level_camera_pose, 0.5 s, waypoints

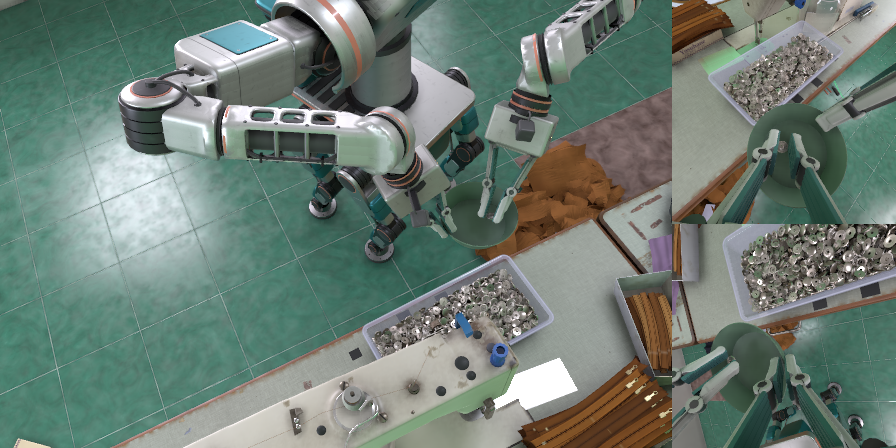R 87 958 565, 38 93 -2, -86 34 -39, 4. L 171 943 584, -30 79 -53, -87 0 49, 14. Camera 1063, -9 85 52, 99 11 0
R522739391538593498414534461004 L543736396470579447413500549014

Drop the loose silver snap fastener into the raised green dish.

R522739391538593498414534462000 L540741397470579447413500549030
